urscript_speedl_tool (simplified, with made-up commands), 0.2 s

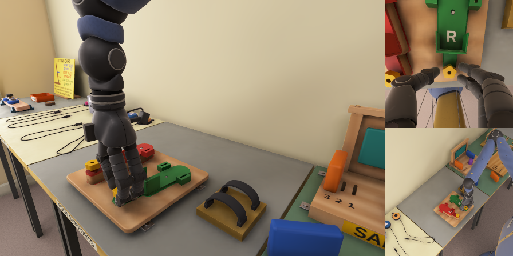R -157 275 392, 0 100 0, 69 0 -73, 40, tips 0 -32 176, 15 31 178, -15 31 178. Camera 1112, 0 34 94, 100 0 0

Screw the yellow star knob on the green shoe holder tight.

speedl(in_tool([0.006, -0.005, 0.001, 0.00, -0.01, -0.46]), a=5)
rq_move(204)
set_thumb([0.000, 0.025, 0.000])
set_index([0.000, -0.029, 0.000])
set_middle([0.000, -0.024, 0.000])
